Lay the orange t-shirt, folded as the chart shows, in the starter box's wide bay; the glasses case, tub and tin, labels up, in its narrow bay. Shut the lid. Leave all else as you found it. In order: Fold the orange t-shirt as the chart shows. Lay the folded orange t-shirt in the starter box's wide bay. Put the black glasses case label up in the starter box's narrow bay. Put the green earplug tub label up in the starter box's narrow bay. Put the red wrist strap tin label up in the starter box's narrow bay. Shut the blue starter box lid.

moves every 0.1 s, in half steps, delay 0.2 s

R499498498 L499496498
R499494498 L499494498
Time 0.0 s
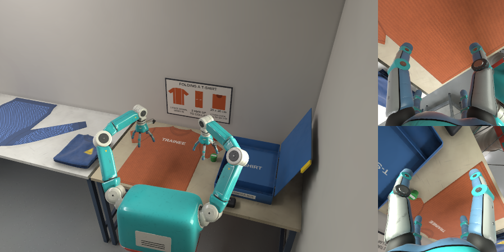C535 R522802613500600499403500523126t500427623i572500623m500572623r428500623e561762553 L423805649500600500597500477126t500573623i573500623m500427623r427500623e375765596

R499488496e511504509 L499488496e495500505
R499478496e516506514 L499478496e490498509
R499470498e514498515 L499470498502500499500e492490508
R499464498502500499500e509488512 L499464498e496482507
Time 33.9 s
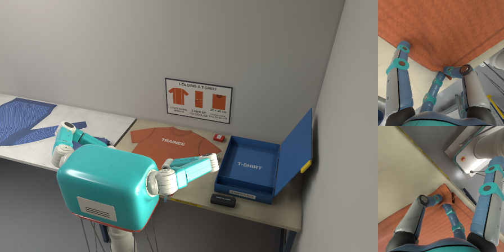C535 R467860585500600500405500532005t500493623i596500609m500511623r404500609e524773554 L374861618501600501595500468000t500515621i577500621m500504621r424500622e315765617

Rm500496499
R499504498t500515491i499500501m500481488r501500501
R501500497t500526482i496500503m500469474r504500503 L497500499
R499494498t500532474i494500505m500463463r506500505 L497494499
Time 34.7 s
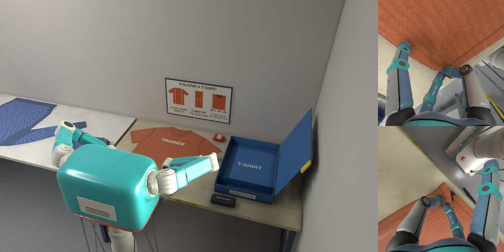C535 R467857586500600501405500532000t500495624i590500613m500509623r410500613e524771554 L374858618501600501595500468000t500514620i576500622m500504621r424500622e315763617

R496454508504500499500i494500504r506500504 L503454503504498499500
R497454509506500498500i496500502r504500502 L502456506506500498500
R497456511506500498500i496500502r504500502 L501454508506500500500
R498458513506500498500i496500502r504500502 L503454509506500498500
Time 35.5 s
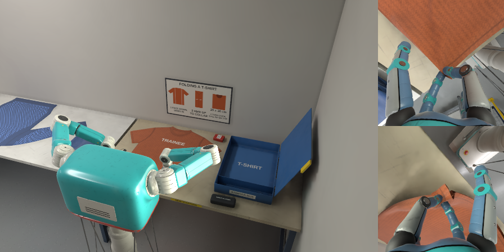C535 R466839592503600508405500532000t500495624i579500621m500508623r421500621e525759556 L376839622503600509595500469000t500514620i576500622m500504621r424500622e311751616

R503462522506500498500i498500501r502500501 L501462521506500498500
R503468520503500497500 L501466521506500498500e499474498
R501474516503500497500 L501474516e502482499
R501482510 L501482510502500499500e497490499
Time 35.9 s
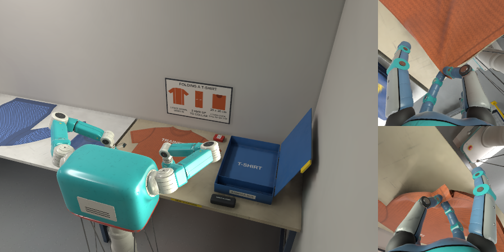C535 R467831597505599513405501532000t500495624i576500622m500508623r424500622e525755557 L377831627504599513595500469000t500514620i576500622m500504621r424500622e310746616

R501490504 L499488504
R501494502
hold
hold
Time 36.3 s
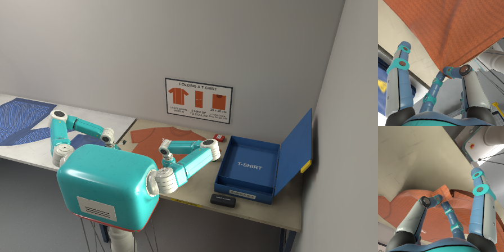C535 R467829598505599513405501532000t500495624i575500622m500508623r425500622e525753557 L377829629505599514595500468000t500514620i576500622m500504621r424500622e309745616

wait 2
L499498498
R500496500502500499500 L500496500502500499500
R499492504 L500492506
R502486512504500499500 L502486512504500499500
R505476522508500497500 L503478522508500497500
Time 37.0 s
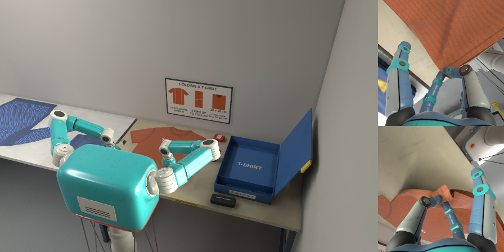C535 R468829599506599514405501532000t500495624i575500622m500508623r425500622e525753557 L377829629505599514595500469000t500514620i576500622m500504621r424500622e309744615

R508468529509500497500 L504470530509500497500
R508462537511500496500 L504462539511500496500
R511456545513498496500 L506456544513500496500
R511454547515500495500 L508452548515500495500
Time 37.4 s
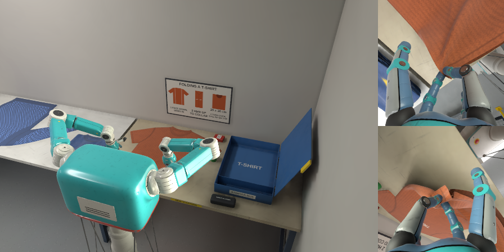C535 R469824605507598519405501532000t500495624i575500622m500508623r425500622e524750558 L378824635507598520595500469000t500514620i576500622m500504621r424500622e308742615

R511454547515500495500 L508452548515500495500
R509452547513500496500 L507452546515500495500
R509452546513500496500e491470505 L507454546513500496500
R509452546515500495500e491474505 L508454548513500496500
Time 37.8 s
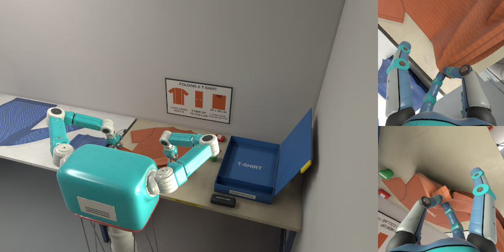C535 R471815614510595529405501532000t500495624i575500622m500508623r425500622e524746558 L379815645510595529595500469000t500514620i576500622m500504621r424500622e308739614

R511452547515500495500e491480505 L507452546515500495500
R511452545515500495500 L509450546515500495500
R511450545515500495500 L509452546515500495500
R511450545515500495500 L509452546515500495500
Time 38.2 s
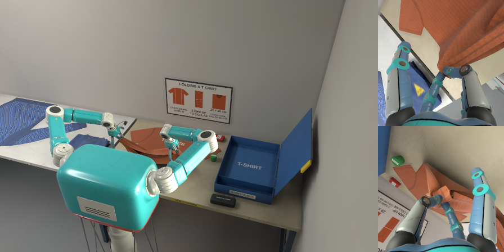C535 R474804627514591540405501532000t500495624i575500622m500508623r425500622e521740560 L381804657513591540595500469000t500514620i576500622m500504621r424500622e308735614

R511450545515498495500 L509452546515500495500e508482499
R509450546513498496500 L508450544515500495500
R511450545513500496500 L508450544514500497500
R508450544515500495500 L510450543515500495500
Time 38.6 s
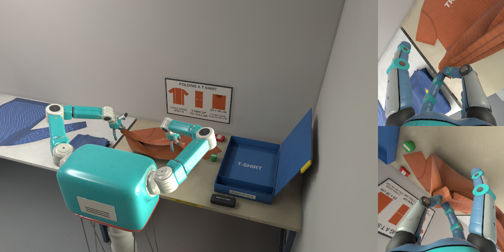C535 R476794637517585549405501531000t500495624i575500622m500508623r425500622e519736561 L383794668516585550595500469000t500514620i576500622m500504621r424500622e310732614

R508450544517500494500 L510450543517500494500
R510450543517500494500 L508450544517500494500
R510450543517500494500 L508450544517500494500
R510450543517500494500 L510450543515500495500
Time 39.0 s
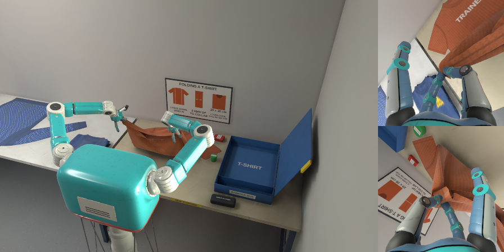C535 R479783648520579559405501531000t500495624i575500622m500508623r425500622e516733563 L385783679519578559595500469000t500514620i576500622m500504621r424500622e312730614

R510448543517500494500 L510448543515500495500
R509448541517500494500 L510448543517500494500
R509448541517500494500e482484508 L509448541517500494500
R508448542517500494500 L509448541517500494500
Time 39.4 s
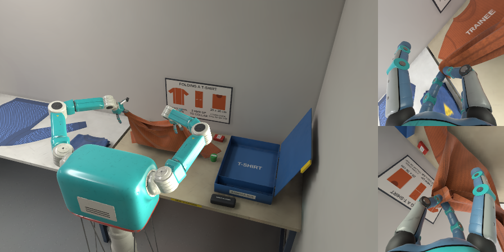C535 R481773658523570568405501532000t500495624i575500622m500508623r425500622e513731564 L388773689522570568595500469000t500514620i576500622m500504621r424500622e315729615

R509446541517500494500 L509446541517500494500
R509448541515500495500 L509448541517500494500
R509446541517500494500 L509448541517500494500
R509446539517500494500 L509448541517500494500
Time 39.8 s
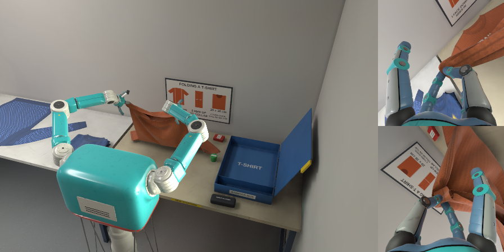C535 R484762668526560576405501532000t500495624i575500622m500508623r425500622e508729566 L390762699525560576595500469000t500514620i576500622m500504621r424500622e319728616

R506450538515498495500 L511450539515500495500
R506456532513498496500 L508456531513500496500
R506464525511500496500 L506464523511500496500
R503472516509500497500 L503472516509500497500
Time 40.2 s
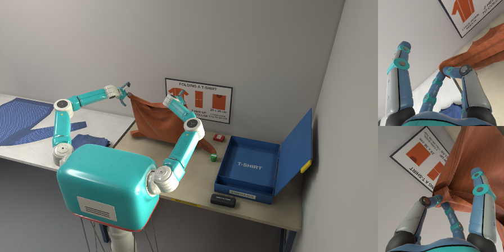C535 R486751678527550582405501531000t500495624i575500622m500508623r425500622e503728569 L392751708527550582595500469000t500514620i576500622m500504621r424500622e324727617

R501482508 L503482509
hold
R499496498
L497496497
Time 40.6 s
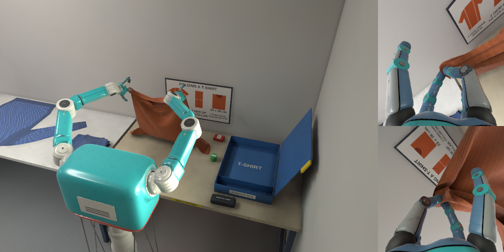C535 R486747681528546585405501531000t500495624i575500622m500508623r425500622e501728570 L393747712528546585595500469000t500514620i576500622m500504621r424500622e326727618

hold
hold
hold
hold
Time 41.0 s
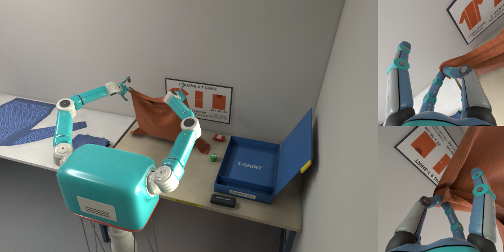C535 R486747681528546585405501531000t500495624i575500622m500508623r425500622e501728570 L393747712528546585595500469000t500514620i576500622m500504621r424500622e325727618

L501496496
R499496496
hold
hold
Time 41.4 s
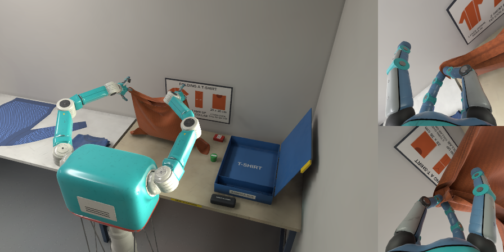C535 R486747681528546585405501531000t500495624i575500622m500508623r425500622e501728570 L393747712528546585595500469000t500514620i576500622m500504621r424500622e325727618

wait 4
R499490498502500499500 L499490498502500499500
R500482500504500499500 L500482500504500499500
R500468500506500498500 L500470500506500498500
R501458502508500497500 L501458502508500497500
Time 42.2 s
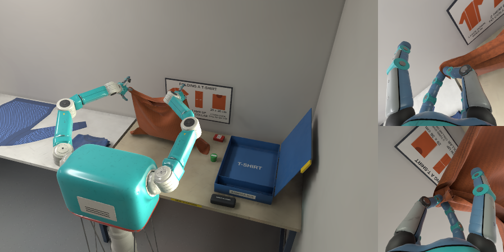C535 R487745682528544585405501531000t500495624i575500622m500508623r425500622e500727570 L394745712528544585595500469000t500514620i576500622m500504621r424500622e326727618

R501448502511500496500 L499446503509500497500
R499440503513500496500 L501440502511500496500e504480494
R501438502513500496500 L501438502513500496500e504478492
R500438500513500496500e490476495 L501438502513500496500
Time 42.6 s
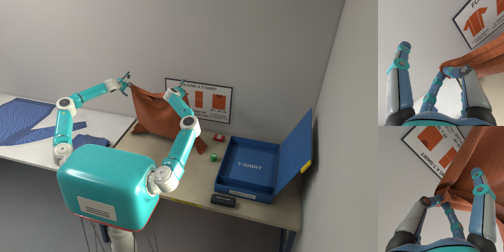C535 R487735683529537588405501531000t500495624i575500622m500508623r425500622e499724569 L394735713529538588595500469000t500514620i576500622m500504621r424500622e326724617

R500438500513500496500 L500440500514500497500
R500440500513500496500 L499440498513500496500
R499442498511500496500 L499442498513500496500
R499442496513500496500 L499442498513500496500
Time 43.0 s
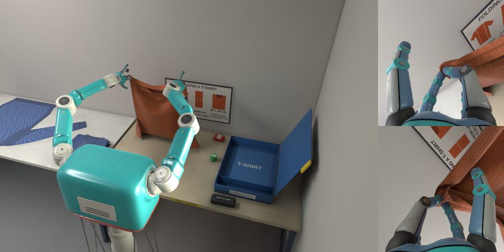C535 R487722684530528591405501531000t500495624i575500622m500508623r425500622e497720568 L394722714530528591595500469000t500514620i576500622m500504621r424500622e327720615

R499444496513500496500 L501444497513500496500
R499446496511500496500 L499446496513500496500
R497444492509500497500 L499446492509500497500
R496444489508500497500 L496442489508500497500
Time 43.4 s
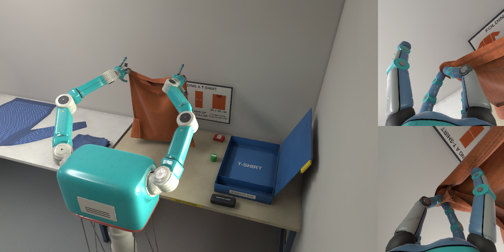C535 R487710684531519593405501531000t500495624i575500622m500508623r425500622e495717567 L394710714531518593595500469000t500514620i576500622m500504621r424500622e328718615

R497442480506500498500 L497440478506500498500
R496440470506500500500 L494440470504500499500
R494440462 L494440464504500499500
R492440458504500499500e515464474 L492442458506500498500
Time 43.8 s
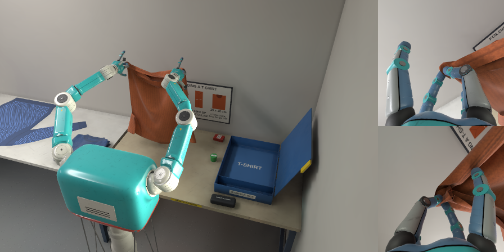C535 R486700681531514594405501531000t500495624i575500622m500508623r425500622e495713566 L394700711531514594595500469000t500514620i576500622m500504621r424500622e328715613

R491446454506500498500 L493446454
R492450452506500498500 L492452450504500499500
R494458449504500499500 L492460450506500498500
R494466449504500499500 L492466450
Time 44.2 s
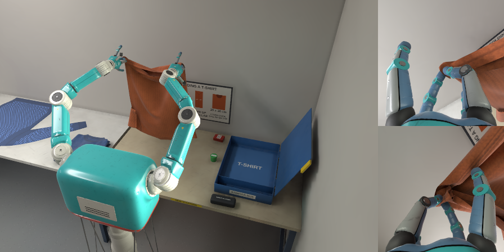C535 R485687671531510594405500531000t500495624i575500622m500508623r425500622e500705559 L392687701531511594595500469000t500514620i576500622m500504621r424500622e323709609

R492478450504500499500 L490476451504500499500
R492484450504500499500 L492486450
R492490452 L494490449502500499500
R492494452 L492492450e475490483
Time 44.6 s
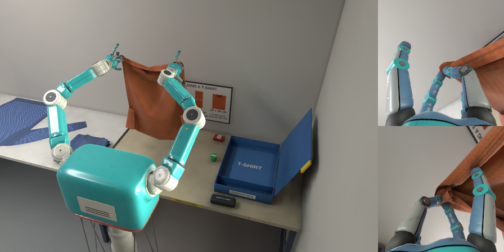C535 R483682660531507595405500531000t500495624i575500622m500508623r425500622e506702553 L391682691531508595595500469000t500514620i576500622m500504621r424500622e317707606

R492494450 L492496450e475490481
R492494446 L493496448
R492494444e521484468 L492496446
R492494444 L492494444
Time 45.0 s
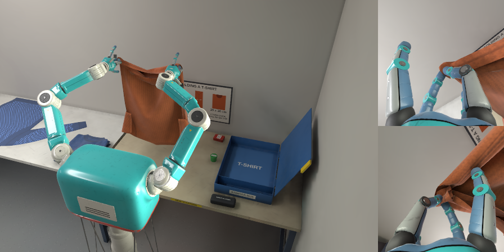C535 R482681650531507595405500531000t500495624i575500622m500508623r425500622e511700547 L389681680531507595595500469000t500514620i576500622m500504621r424500622e312705602

R493496441 L491494442
R492496439 L490496440
R492496439 L492498439
R492496439 L492496437
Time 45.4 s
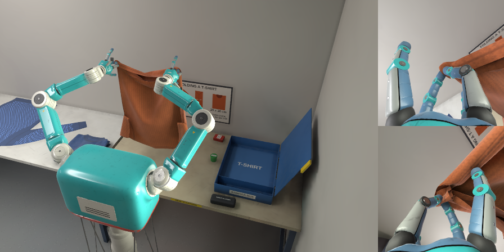C535 R480681637531507595405501531000t500495624i575500622m500508623r425500622e516697540 L388681668531507595595500469000t500514620i576500622m500504621r424500622e306704599

R492496437 L491496435
R491496435 L492496437
R492496444e511488469 L492496444e487488479
R493496454 L493498454
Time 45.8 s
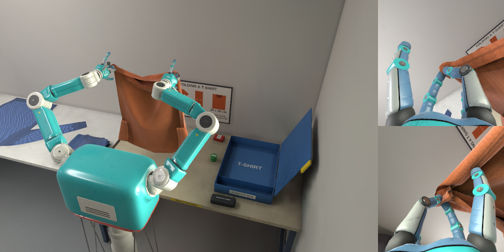C535 R479680623531507595405501531000t500495624i575500622m500508623r425500622e520696534 L386680654531507595595500469000t500514620i576500622m500504621r424500622e302703595

R495496466 L495498466
R497498480 L497498480
R499498490 L499496490
hold
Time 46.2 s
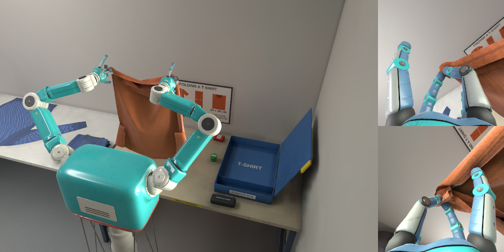C535 R478680616531507595405501531000t500495624i575500622m500508623r425500622e521694530 L385680647531507595595500469000t500514620i576500622m500504621r424500622e301701592

hold
R499496498
hold
hold
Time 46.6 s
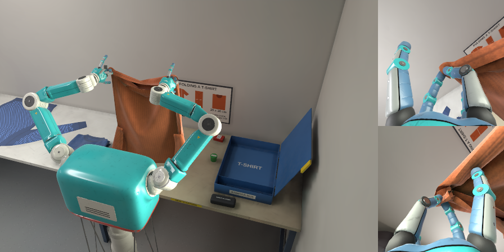C535 R478680616531507595405501531000t500495624i575500622m500508623r425500622e521694529 L385680646531507595595500469000t500514620i576500622m500505621r424500622e300701592

hold
L500498500
hold
L499498498
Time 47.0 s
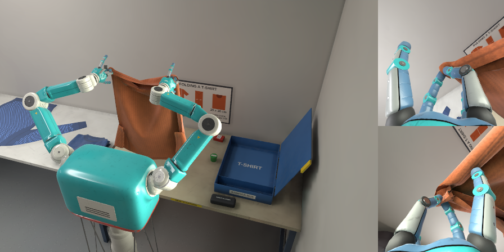C535 R478680616531507595405501531000t500495624i575500622m500508623r425500622e521694529 L385680646531507595595500469000t500514620i576500622m500505621r424500622e300701592

hold
hold
hold
hold
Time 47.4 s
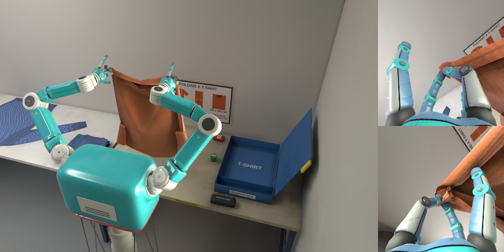C535 R478680616531507595405501531000t500495624i575500622m500508623r425500622e521694529 L385681646531507595595500469000t500514620i576500622m500505621r424500622e300701592

hold
hold
hold
hold
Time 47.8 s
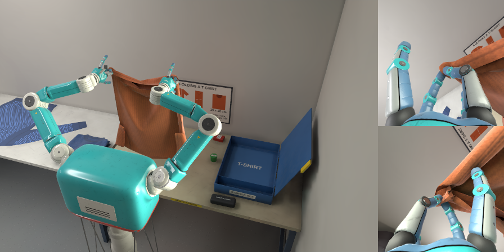C535 R478680616531507595405501531000t500495624i575500622m500508623r425500622e521694529 L385681646531507595595500469000t500514620i576500622m500505621r424500622e300701592

hold
B499500500
B492500500
B479500500
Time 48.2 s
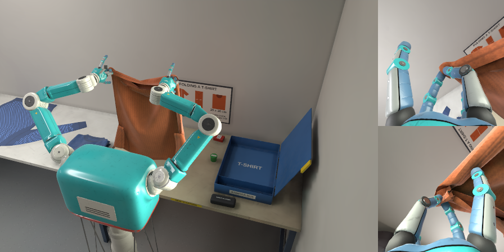C535 R478680616531507595405501531000t500495624i575500622m500508623r425500622e521694529 L385681646531507595595500469000t500514620i576500622m500505621r424500622e300701592

B466500501
B456500501
B448500501
B442500502
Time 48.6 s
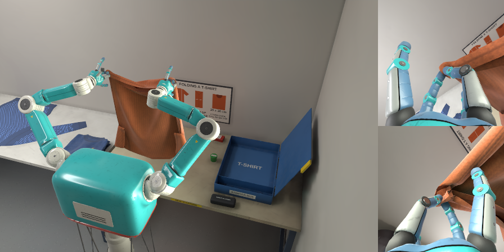C535 R473680602531507595405501531000t500495624i575500622m500508623r425500622e517694516 L380680633531507595595500469000t500514620i576500622m500504621r424500622e296701579

B440500502
B441500503
B446500503
B454500502
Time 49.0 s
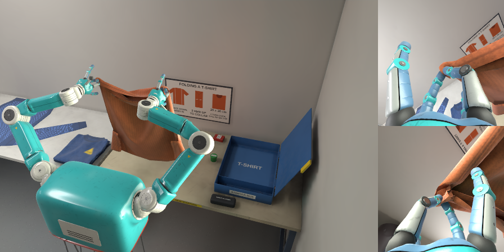C535 R465680578531507595405501531000t500495624i575500622m500508623r425500622e509694492 L372680608531507595595500469000t500514620i576500622m500504621r424500622e288701554

B465500502
B479500502
hold
hold
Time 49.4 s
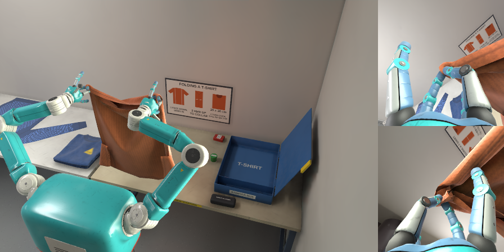C535 R459680563531507595405501531000t500495624i575500622m500508623r425500622e504694478 L366680593531507595595500469000t500514620i576500622m500505621r424500622e283701540

hold
hold
hold
hold
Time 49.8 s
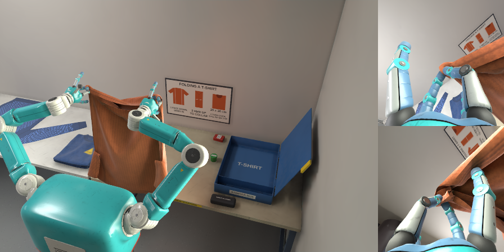C535 R459681564531507595405501531000t500495624i575500622m500508623r425500622e504694477 L366681594531507595595500469000t500514620i576500622m500505621r424500622e282701539

hold
hold
hold
hold
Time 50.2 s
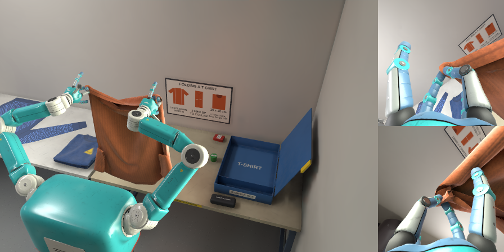C535 R459680564531507595405501531000t500495624i575500622m500508623r425500622e504694477 L367681594531507595595500469000t500514620i576500622m500505621r424500622e282701539

B500500500
hold
hold
hold
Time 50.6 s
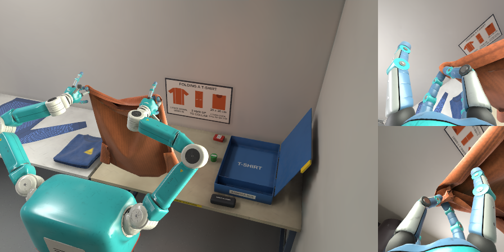C535 R459680564531507595405501531000t500495624i575500622m500508623r425500622e504694478 L366681594531507595595500469000t500514620i576500622m500505621r424500622e282701539

hold
hold
hold
hold
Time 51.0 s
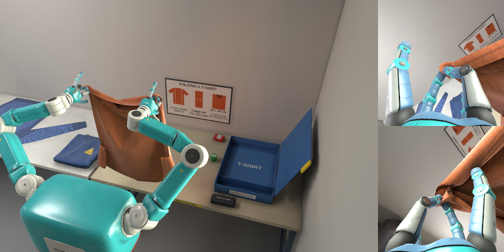C535 R459680564531507595405501531000t500495624i575500622m500508623r425500622e504694478 L366681594531507595595500469000t500514620i576500622m500505621r424500622e282701539

hold
hold
hold
hold
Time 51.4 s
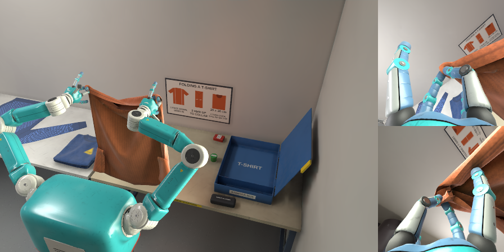C535 R459680564531507595405501531000t500495624i575500622m500508623r425500622e504694478 L366681594531507595595500469000t500514620i576500622m500505621r424500622e282701539

hold
hold
hold
hold
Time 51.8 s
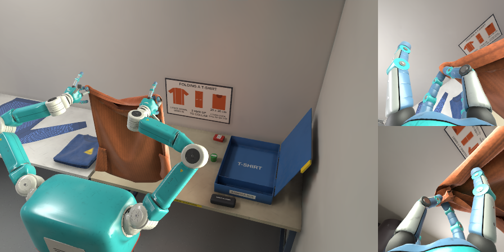C535 R459680564531507595405501531000t500495624i575500622m500508623r425500622e504694478 L366681594531507595595500469000t500514620i576500622m500505621r424500622e282701539

hold
hold
hold
hold
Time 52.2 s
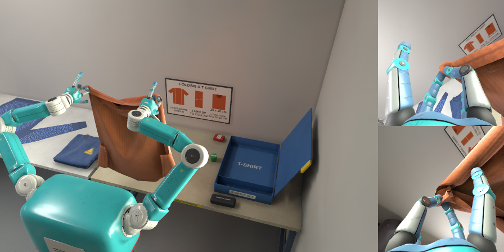C535 R459680564531507595405501531000t500495624i575500622m500508623r425500622e504694478 L366681594531507595595500469000t500514620i576500622m500505621r424500622e282701539

hold
hold
hold
hold
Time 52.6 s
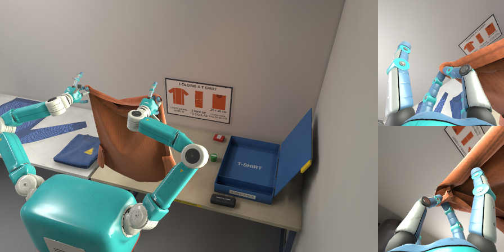C535 R459680564531507595405501531000t500495624i575500622m500508623r425500622e504694478 L366681594531507595595500469000t500514620i576500622m500505621r424500622e282701539

hold
hold
hold
hold
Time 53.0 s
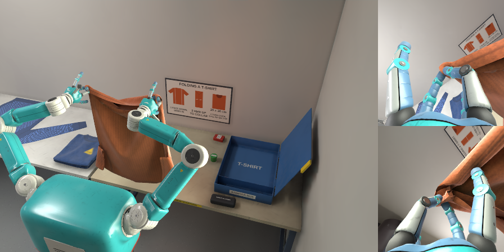C535 R459680564531507595405501531000t500495624i575500622m500508623r425500622e504694478 L366681594531507595595500469000t500514620i576500622m500505621r424500622e282701539

hold
hold
hold
hold
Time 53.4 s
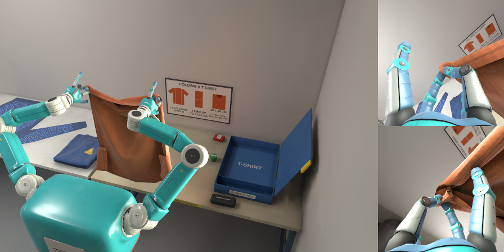C535 R459680564531507595405501531000t500495624i575500622m500508623r425500622e504694478 L366681594531507595595500469000t500514620i576500622m500505621r424500622e282701539

hold
hold
hold
hold
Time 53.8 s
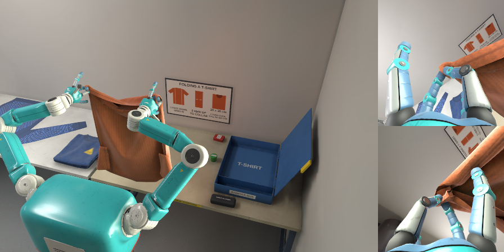C535 R459680564531507595405501531000t500495624i575500622m500508623r425500622e504694478 L366681594531507595595500469000t500514620i576500622m500505621r424500622e282701539

hold
hold
hold
hold
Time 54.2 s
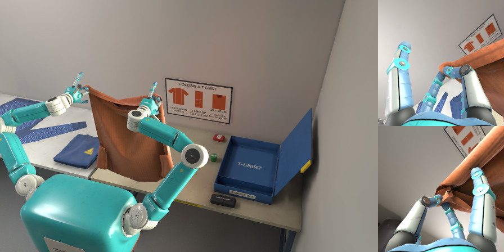C535 R459680564531507595405501531000t500495624i575500622m500508623r425500622e504694478 L366681594531507595595500469000t500514620i576500622m500505621r424500622e282701539

hold
hold
hold
hold
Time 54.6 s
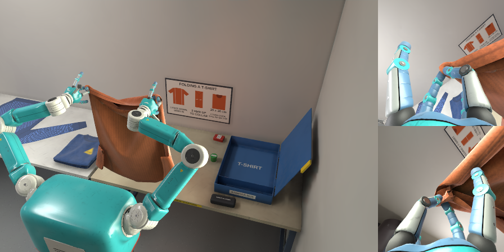C535 R459680564531507595405501531000t500495624i575500622m500508623r425500622e504694478 L366681594531507595595500469000t500514620i576500622m500505621r424500622e282701539

hold
hold
hold
hold
